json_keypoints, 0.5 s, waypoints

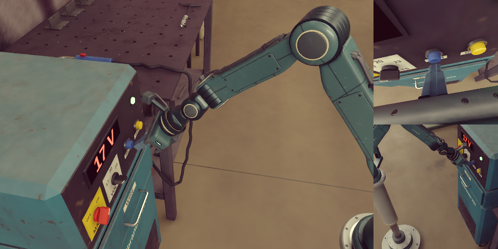R 608 94 955, 64 29 -71, 41 -91 0, 0. Camera 148 491 1554, 45 -60 -67, -81 -59 -2
{"arm": {"points": [531.2, 58.9, 1039.8, 604.1, 103.1, 954.8, 612.4, 84.9, 954.8]}}

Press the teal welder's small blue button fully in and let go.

{"arm": {"points": [475.0, 33.7, 1089.4, 529.8, 119.0, 1004.7, 575.4, 18.3, 1005.0]}}
